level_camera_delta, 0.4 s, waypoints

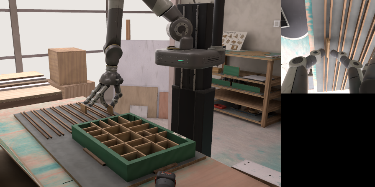R -166 433 1479, -8 99 -6, -81 -10 -58, 13, tips 0 -20 175, 30 124 157, 0 17 177, -30 121 160. Base. Camera 502, 0 25 97, 100 0 0

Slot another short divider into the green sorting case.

R499507500500500500487t500507500i500500499m500496501r500503497 B500500499
